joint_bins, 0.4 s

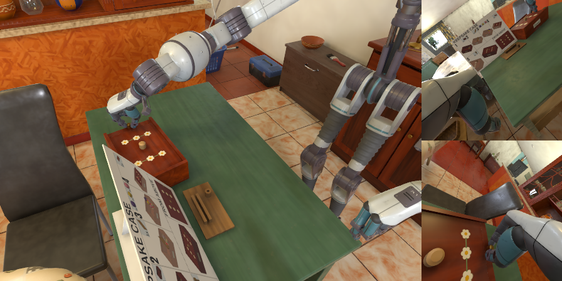R joints 61 31 -49 64 11 -83 59, 852 -420 96, -14 -25 -96, 76 -64 5, 3, tips 22 41 153, 24 71 155, 9 56 79. L joints 10 47 -8 118 44 -65 7, 552 329 105, 0 0 -100, -94 35 0, 33, tips 21 -21 153, 22 -95 154, 9 -54 93. Torso joints 552. Base. Camera 1061 368 695, -44 -60 -67, -81 59 0

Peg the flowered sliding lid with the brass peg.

124 134 130 136 130 127 128 0 128 128 128 128 128 128 128 128 128 128 128 128 128 128 128 128 70 128 128 128 128 128 128 128 128 128 128 128 128 128
